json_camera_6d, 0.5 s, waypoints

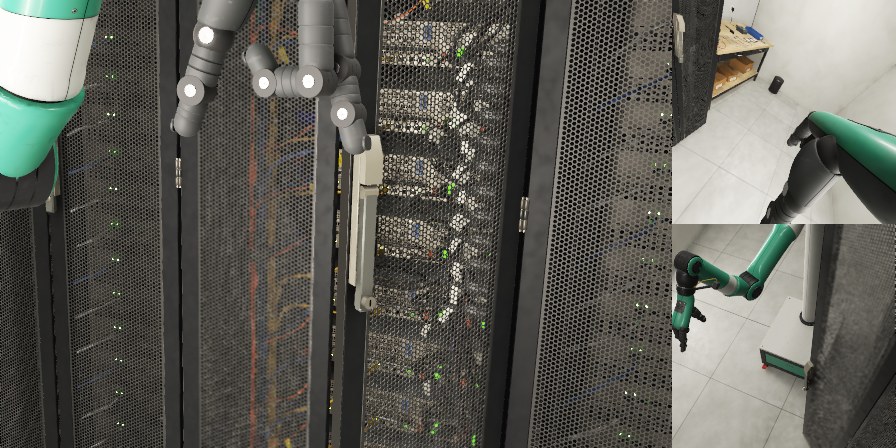R -47 -75 594, -3 97 24, 92 13 -38, 84, tips 21 -14 152, 22 126 154, 8 55 99. Camera 1301, 4 -97 -24
{"arm": {"position": [-0.047, -0.075, 0.594], "rotation": [0.398, -0.203, 0.894, 0.917, 0.125, -0.380], "gripper": 0.084, "thumb": [0.021, -0.014, 0.152], "index": [0.022, 0.126, 0.154], "middle": [0.008, 0.055, 0.099]}}

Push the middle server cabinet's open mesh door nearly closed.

{"arm": {"position": [-0.029, -0.073, 0.630], "rotation": [0.345, -0.281, 0.896, 0.939, 0.106, -0.328], "gripper": 0.064, "thumb": [0.021, 0.001, 0.153], "index": [0.021, 0.112, 0.154], "middle": [0.008, 0.054, 0.093]}}
